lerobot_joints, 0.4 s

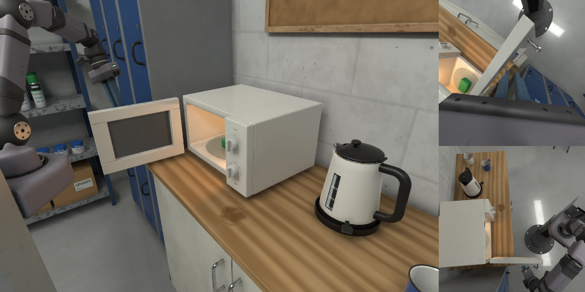R joints -1 20 90 -17 76 25, 468 -69 1151, -9 -29 -95, 31 90 -30, 16. Torso joints 903. Camera -439 -641 1437, 89 17 -42, 17 -98 -4
{"j1.pos": -1.5, "j2.pos": 20.3, "j3.pos": 90.4, "j4.pos": -17.4, "j5.pos": 75.6, "j6.pos": 25.4, "grip.pos": 12, "t1.pos": 903.3}

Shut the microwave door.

{"j1.pos": 2.6, "j2.pos": 14.2, "j3.pos": 98.9, "j4.pos": -19.0, "j5.pos": 72.0, "j6.pos": 23.2, "grip.pos": 12, "t1.pos": 903.3}
